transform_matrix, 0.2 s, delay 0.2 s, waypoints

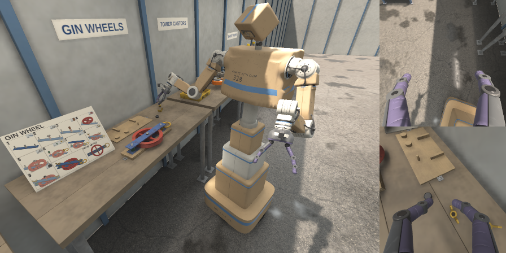R 322 -664 102, 61 -18 -77, -29 -96 0, 37, tips 0 -27 146, 0 27 146. L 462 373 163, 51 19 -84, 34 -94 0, 126, tips 0 75 146, 0 -74 147. Base. Camera 1070 548 678, -58 -64 -51, -73 68 -4
right matrix: 0.741 -0.288 0.606 0.322 -0.222 -0.958 -0.184 -0.664 0.634 0.002 -0.774 0.102; gripper: 0.037; thumb: 0.000 -0.027 0.146; index: 0.000 0.027 0.146
left matrix: 0.790 0.340 0.509 0.462 0.284 -0.940 0.188 0.373 0.543 -0.004 -0.840 0.163; gripper: 0.126; thumb: 0.000 0.075 0.146; index: 0.000 -0.074 0.147
base: 0.000 0.000 0.000

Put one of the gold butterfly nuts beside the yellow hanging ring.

right matrix: 0.719 -0.319 0.617 0.289 -0.243 -0.948 -0.207 -0.697 0.651 -0.001 -0.759 0.057; gripper: 0.038; thumb: 0.000 -0.028 0.146; index: 0.000 0.027 0.147
left matrix: 0.791 0.338 0.510 0.462 0.280 -0.941 0.190 0.373 0.544 -0.007 -0.839 0.163
base: -0.001 0.000 0.000
